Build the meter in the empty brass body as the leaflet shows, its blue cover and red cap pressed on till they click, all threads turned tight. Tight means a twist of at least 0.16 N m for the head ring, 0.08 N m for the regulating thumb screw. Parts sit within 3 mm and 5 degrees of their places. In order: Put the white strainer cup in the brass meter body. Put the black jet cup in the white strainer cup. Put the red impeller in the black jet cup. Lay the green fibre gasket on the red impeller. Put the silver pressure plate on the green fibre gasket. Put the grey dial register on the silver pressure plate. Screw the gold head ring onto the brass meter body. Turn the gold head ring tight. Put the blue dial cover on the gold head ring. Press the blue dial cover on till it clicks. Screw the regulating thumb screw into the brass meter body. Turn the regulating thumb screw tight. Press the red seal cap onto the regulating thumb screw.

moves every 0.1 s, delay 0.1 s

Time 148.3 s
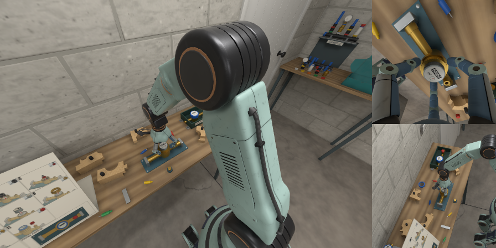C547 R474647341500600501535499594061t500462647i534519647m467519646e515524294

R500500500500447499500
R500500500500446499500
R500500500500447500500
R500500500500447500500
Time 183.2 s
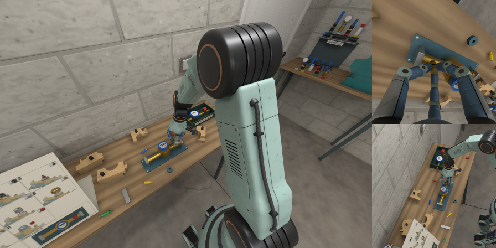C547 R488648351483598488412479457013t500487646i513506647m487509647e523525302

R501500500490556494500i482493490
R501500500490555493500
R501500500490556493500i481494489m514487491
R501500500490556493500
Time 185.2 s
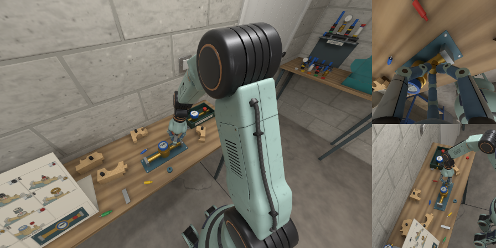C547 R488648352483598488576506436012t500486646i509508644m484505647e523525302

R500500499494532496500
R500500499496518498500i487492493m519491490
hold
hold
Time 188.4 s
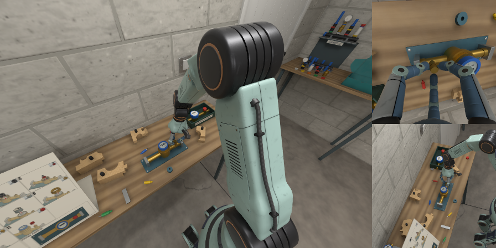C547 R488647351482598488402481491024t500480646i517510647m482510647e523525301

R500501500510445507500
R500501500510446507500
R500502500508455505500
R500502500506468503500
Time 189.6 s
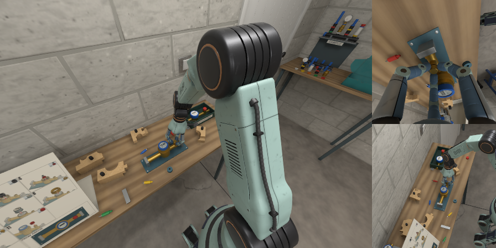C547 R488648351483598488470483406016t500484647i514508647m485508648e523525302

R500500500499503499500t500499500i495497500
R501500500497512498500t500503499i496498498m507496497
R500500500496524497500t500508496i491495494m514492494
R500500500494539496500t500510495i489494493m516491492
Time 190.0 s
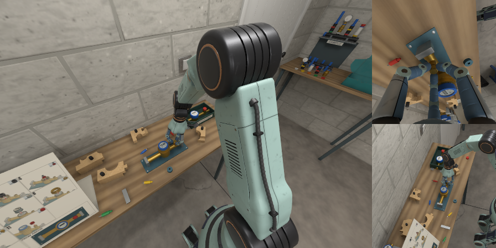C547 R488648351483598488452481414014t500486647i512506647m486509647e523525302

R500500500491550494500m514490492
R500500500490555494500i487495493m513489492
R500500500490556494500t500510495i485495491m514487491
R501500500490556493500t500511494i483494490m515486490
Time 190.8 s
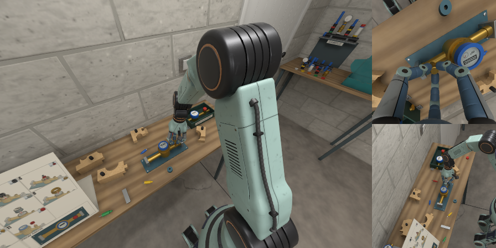C547 R488648351483598488413491549012t500487646i514505647m489509646e523525302

R501500500489556494500i479495489m512485492
R501500500489556494500
R502500500489556493500
R502500500490556493500i479496488m511485492
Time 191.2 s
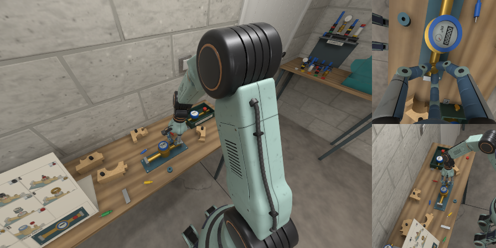C547 R488648351483598488489510599012t500486647i514505647m489508646e523525302

R501500500490556493500i479497488m510485493
R501500500490556494500
R502500499489557494500t501514492i480497489m510487493
R502500499489557494500
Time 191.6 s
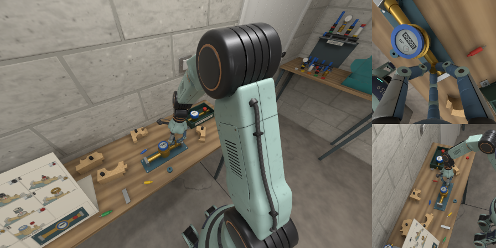C547 R488648352483598489559519578012t500484647i512505646m487505646e523525302

R501500499490556494500t501515492i483496491m513491493
R501500498490556494500
R501499498490556494500i486494493m516492492
R501500498489556493500
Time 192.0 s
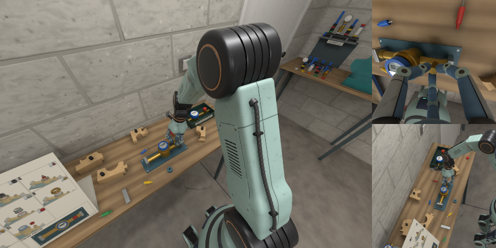C547 R488648352483598488598518505013t500485647i509507645m485504647e523526302

R501500498489556493500i487493493m517492491
R500500498490556494500
R500500499490554494500
R500499499492544495500i488492493m518491490
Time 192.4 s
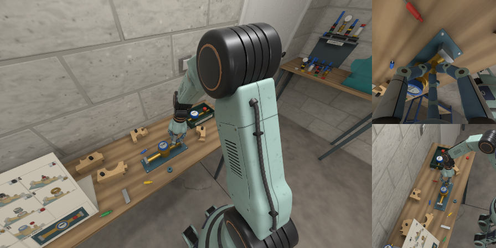C547 R488648351483598488570504428012t500485646i509507645m485505648e523526302

R500500499494532496500
R500500499497517498500t500512494i491493495m517492491
Rt500510495i493494496m514494492
R500500500499501500500
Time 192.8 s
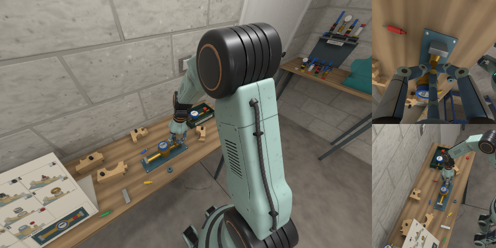C547 R488648351483598488536495407012t500486646i510507645m485506648e523526302

hold
Ri493493496
Rt500507497i494495497m511495495
R500500499500499500500t500502499i498498499m504498498
R500500499501498501500t500499500i501501500m499501500
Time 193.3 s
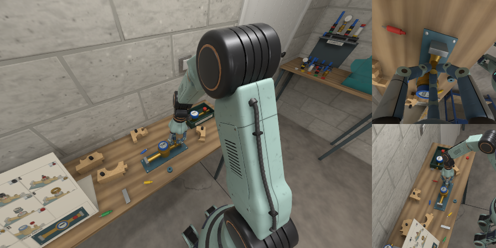C547 R488648352483598488536494407013t500486646i510507645m485506648e523526302

R500500499500498501500t500497500i503502500m497502500
R500500500500497500500t500496500i503502500m497502500
R500499500502488501500
R500498500504477503500t500499500i502501500m497502500
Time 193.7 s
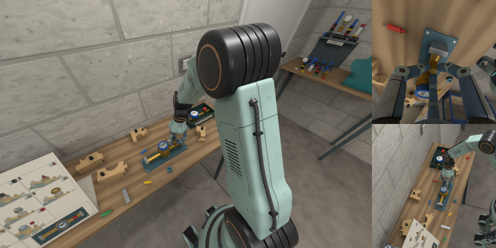C547 R488648351483598488541496409020t500482646i513509645m482508648e523526302

R500498500507463505500i502501500m500502499
R500499500509452506500t500499500i503500501
R500499500509447506500m502501499
R500500500509446506500i502500501
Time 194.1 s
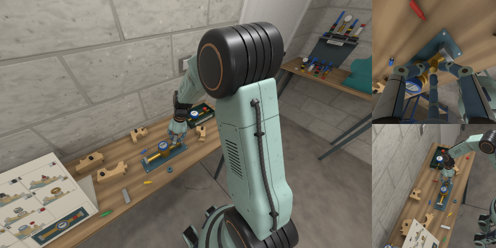C547 R488647351483598488585509448023t500481646i516510646m481510647e523525302

R500501500510446506500
R500502500509448506500
R500502500507457505500
R500502500505469504500
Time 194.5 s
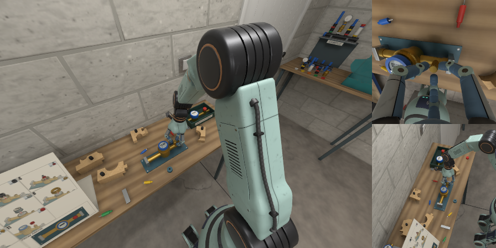C547 R488648351483598488593520530024t500480646i517510647m482510647e523526302

R500500500503484502500
R500500500501495501500
hold
hold
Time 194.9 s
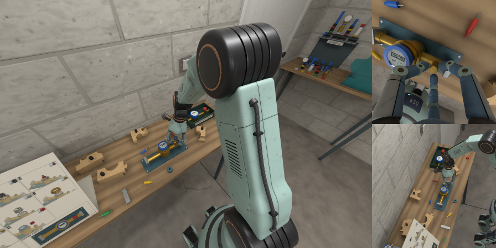C547 R488648351483598488587521544024t500480646i517510647m482510647e523526302

R500500500500501500500t500504500i496498500m505497500
R500500500500502500500
R500500500500502500500t500504501i496497500m505497500
R500500500499503499500t500499500i495497500m505497500
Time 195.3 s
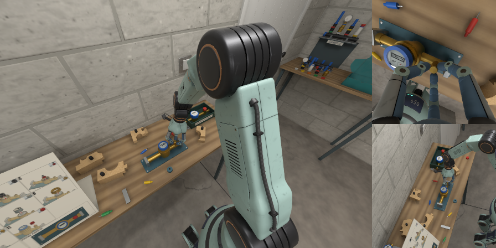C547 R488648351482598488588521542017t500483647i514508647m486508647e523525302

R500500500498512498500i499500500m505497500
R500500500496524497500t500503499i498499499m502499499
R500500500493537496500t500509497i492496495m508496495
R500500500491548495500t500512496i487493493m512492492
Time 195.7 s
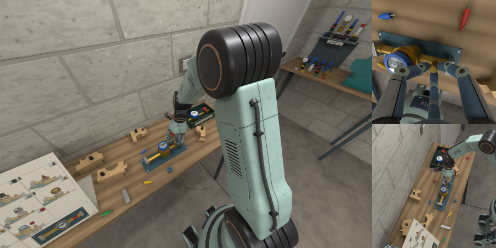C547 R488648351483598488597519518015t500482647i514507647m488507648e523525302

R500500500491553494500t500512495i486493492m512491492
R500500501491554493500t500512495i486492492m514490491
R500500501490554493500t500513494i485491491m515489490
R501500501491552494500i484491491m516489489
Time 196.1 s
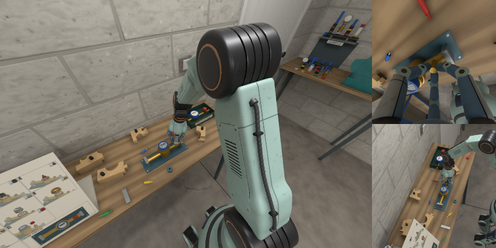C547 R488648351483598488581507442012t500484647i512507646m489508647e523526302

R501500501493542495500
R501500501494531496500t500513494
R501500501496517498500
hold
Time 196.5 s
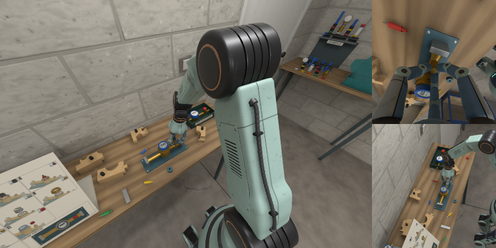C547 R488648351483598488537495407012t500485646i511508646m488508647e523526302

hold
R501500500500498500500t500509496i489492493m512491492
Rt500503499i496497498m504497498
R501500500500498500500t500499500i501501500m499501500
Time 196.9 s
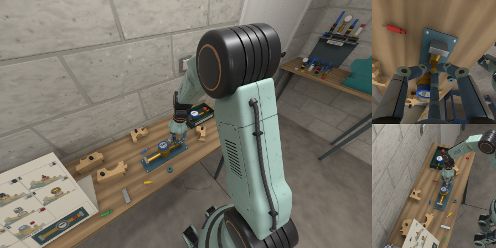C547 R488648351483598488536495407013t500485646i511508646m488509648e523526302

R501500500501496500500t500497500i503502500m498502500
R501499500502488501500t500496500i504502500m497502500
R500498500504476503500m498501499
R500498500506462505500i503501500m497502499
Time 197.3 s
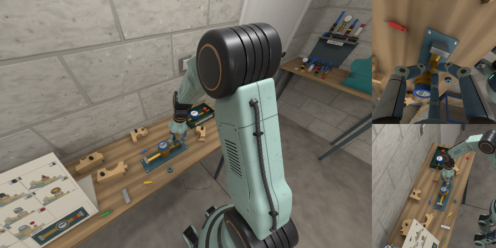C547 R488648351483598488548498412020t500482646i514510646m485510648e523526302

R500498500508451506500i502500500m498500499
R500499500509448506500i502500500
R500500500510446507500
R500500500510446507500
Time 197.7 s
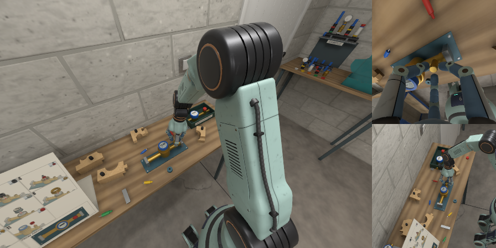C547 R488647351483598488594512467023t500481646i517510646m483511647e523525302

R500500500510446506500
R500500500510446506500m500499500
R500500500509445506500
R500500500509445506500
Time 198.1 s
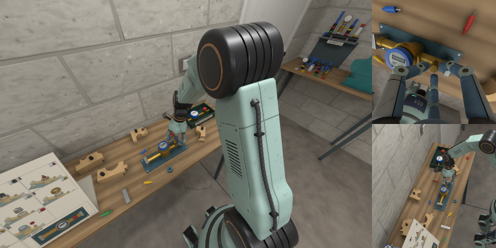C547 R488647351483598488580521556023t500481646i517511647m483510647e523525302

R500501500509446507500t500499500
R500500500509447507500
R500500500509447506500
R500500500510446506500
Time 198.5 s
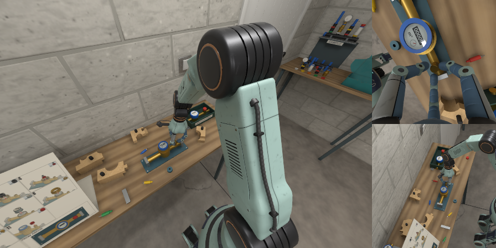C547 R488647351483598488523516596024t500480646i517511647m483510647e523525302

R500500500510446507500
R500500500509446507500
R500500500509445506500
R500500500510446506500
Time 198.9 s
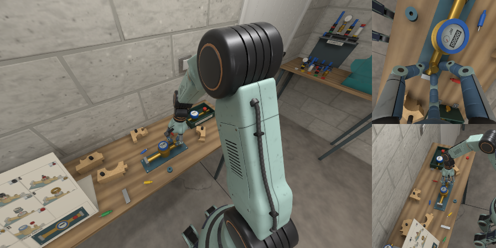C547 R488648351483598488444500583024t500480646i517511647m483510647e523525302

R500500500510446506500
R500501500509446506500
R500502500509448506500
R500502500508457505500
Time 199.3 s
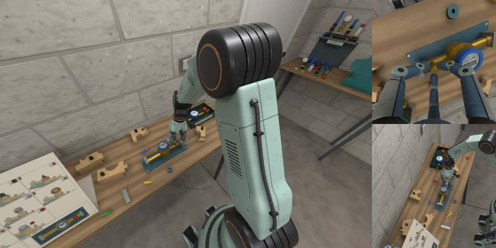C547 R488648351483598488402485515024t500480646i517511647m483510647e523525302

R500501500505470504500
R500500500503483502500
hold
R500500500
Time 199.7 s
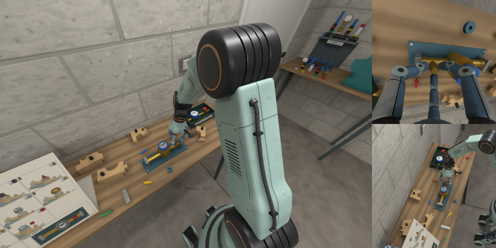C547 R488648351483598488405480476024t500480646i517511647m483510647e523526302

hold
Rt500505500i496497500m504498500
R500500500500501500500
R500500500499502500500t500505500i496497500m505497500
R500500500499502500500t500505500i496497500m502499500
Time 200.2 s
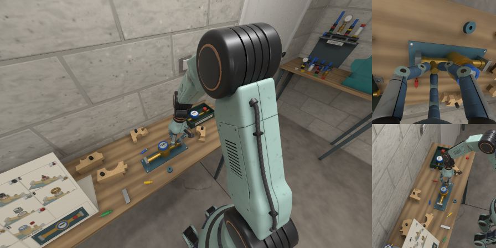C547 R488648351483598488405480478017t500484646i515509647m485508647e523526302

R500500500500503500500t500505500i500500499m500500499
R500500500498511499500t500503498i494497497m506496497
R500501500496521497500t500511494i484491490m517490490
R500501500494534495500t500516491i478487486m523486486
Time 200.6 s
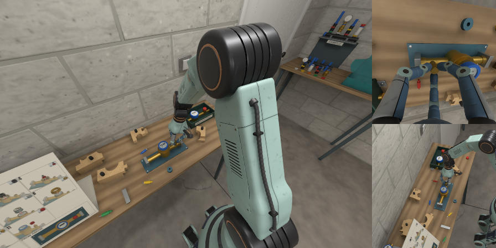C547 R488648351482598488402481490014t500486647i514508647m486508647e523526302

R500500500494544494500t500515492
R500499499496548492500t500515491i476489485m521486486
R499499498498548489500t500514492i476492487m518487488
R498499498500547489500t500515491i473493485m518485487
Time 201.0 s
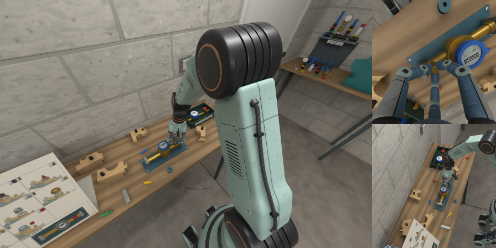C547 R488648351487599491415493552012t500488646i516504646m490509646e522525301

R498499499501546490500t500517490i471493483m520482485
R499499500501545493500t500514492i474498487m515481488
R499499500500542496500t500516491i471498485m516478486
R499500500499541498500t500518489i469499483m517475483
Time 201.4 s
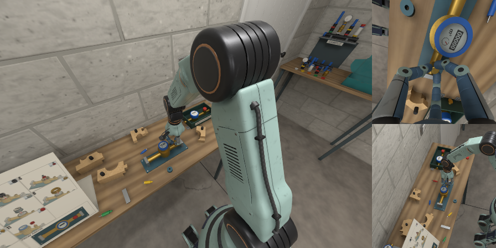C547 R488648351497600498473501596012t500488645i514499645m492513646e520524299

R500500501499538499500t501520487i467499480m519472479
R500499501499533499500i467501481m519471479
R501499501499528500500t501520487i468504482m518469478
R501499502500517500500t501520487i468507483m515466479
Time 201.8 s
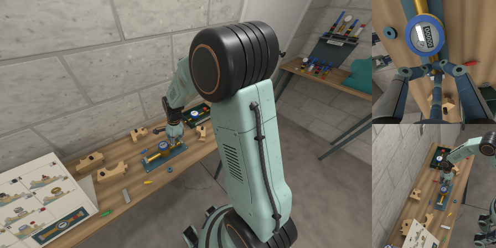C547 R488648351497600498518503598010t500489645i512496644m494515645e520524299

Rt501520488i470509485m514465479
Rt501520488i469511485m513463479
Rt502520487
Rt501516491i476508489m512471484
R502498502t500506497i492501497m505490496
Rt500499500i501501500m499501500
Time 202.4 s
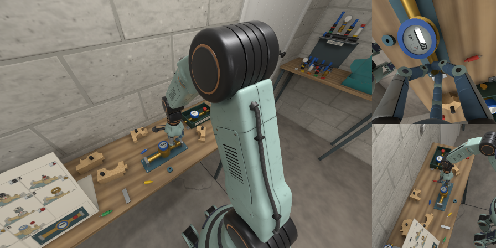C547 R488648351497600498527502596011t500488645i512495643m495515645e520524298

R502498501t500497500i502502500m497501500
R502496501t500496499i503504500m495502500
R506488503t500491500i507512502m489502501
R514481506t500490500i509514502m489498501
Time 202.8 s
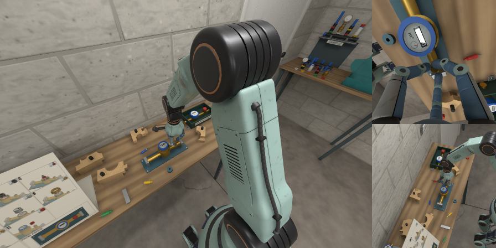C547 R488647351497600498527502596018t500483645i516497644m492516645e520524298

R531482512t500495501i505513502m491496501
R548488519t500499501i501507501m495496501
R557495523500500499500m497498501
R559501524
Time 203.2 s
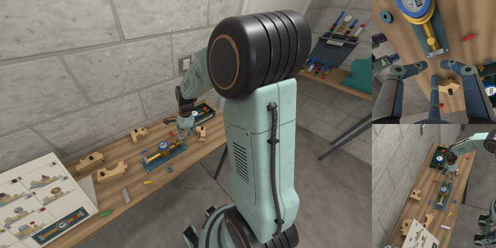C547 R507640359497600498527502596031t500477646i521511646m481513647e528521297

R559504523500499498500m499499500
R559505523501499498500
R559504523
R559504524
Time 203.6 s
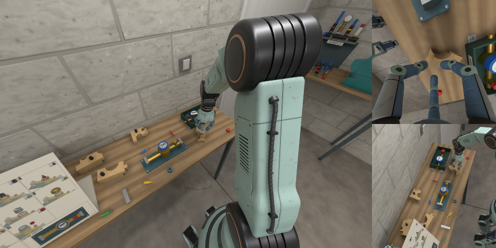C547 R533642369498600499527502596031t500477646i521511646m480512647e536523303

R559505523501499498500
R559506523
R557507523
R552510521
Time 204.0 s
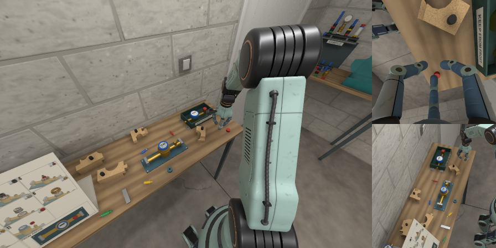C547 R555644378499600499526501597031t500477646i521511646m480512647e543527309

R538515515501500498500
R523519509
R511516504
R506512502
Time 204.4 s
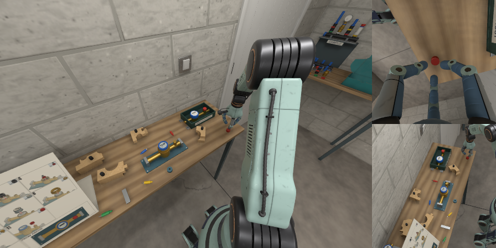C547 R569650383500600500526500597031t500477646i521511646m480512647e550533317

R503506501
hold
R500500500
hold
R500501500
R499505501
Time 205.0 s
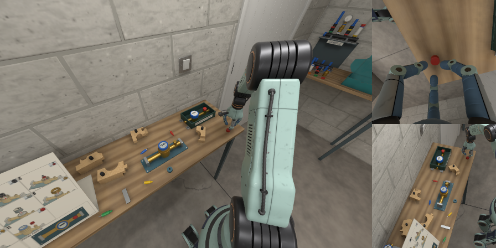C547 R571652384500600500526500597031t500477646i521511646m480512647e551535319

R499511502
R499518502
R499522501
R500518501
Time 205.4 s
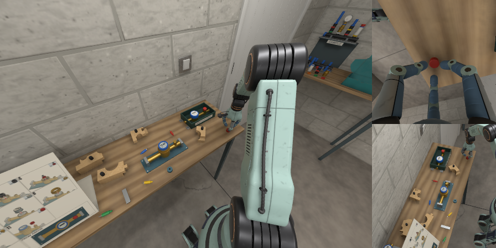C547 R570657384500600500526500597031t500477646i521511646m480512647e552537321

R500512500
R500507500
R500504500
hold
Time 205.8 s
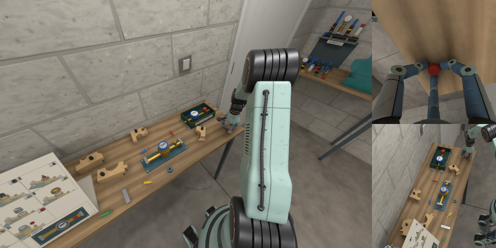C547 R570663385500600500526500597031t500477646i521511646m480512647e552540324

hold
R500500500t500504500i496499500m504498500
R500499500
Rt500504500i496498500m504498500
Rt500504500i497498500m504497500
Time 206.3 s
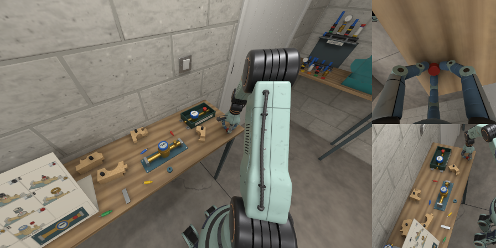C547 R570663385500600500526500597024t500480646i518511646m483510647e552540324

Rt500502500i496498500m502499500
Rt500512494i484491491m516490490
R500499500t500525485i469482477m531482476
R499496500t500534475i461477462m540477460
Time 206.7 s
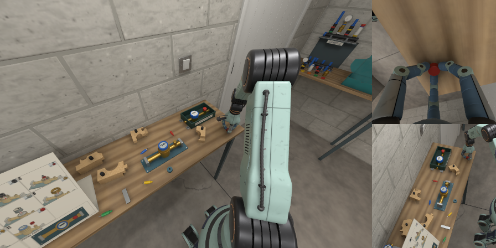C547 R570663385500600500526500597019t500482646i515509646m485508646e552540324

R498485499t500533477i462478464m539478463
R494472497t500532478i463478465m539478464
R480462492500499500500t500531478
R464460486
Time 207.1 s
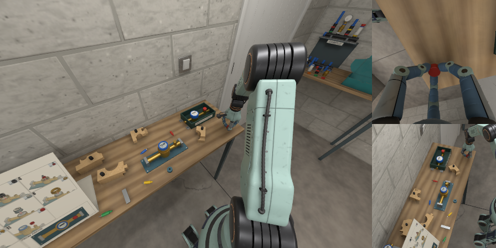C547 R568654384500600501526499597017t500484645i514509645m486508645e551536320

R450471480500498500500
R442486476499497500500
R438495475499497501500
R438498475499497501500
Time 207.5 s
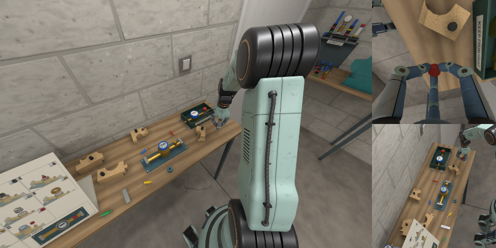C547 R546644375501600500522499597017t500484645i514509645m486508645e541526308

R437498475500496501500
R438498475500496501500
R438498475499497501500
R438498475499497501500
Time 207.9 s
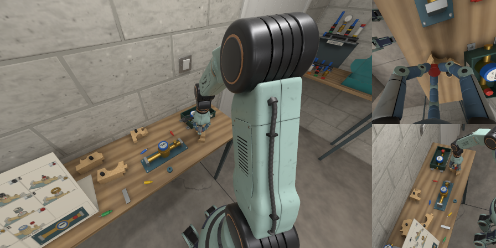C547 R519643364501600501517499599017t500484645i514509645m486508645e532522300

R439499476500497501500
R442499478500497501500
R454500482499498501500
R470502488499498501500
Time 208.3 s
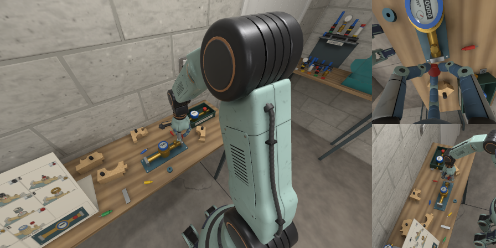C547 R494642353501600501513499599017t500484645i514509645m486508645e524522295

R485505495
R495507499
R500505500
hold
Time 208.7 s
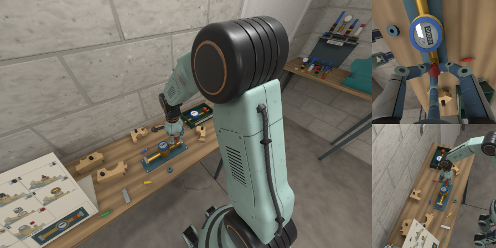C547 R488644351500600500512500599017t500484645i514509645m486508645e521523296

R500500500t500531479i463477465m539479465
hold
R500501500
R500505500
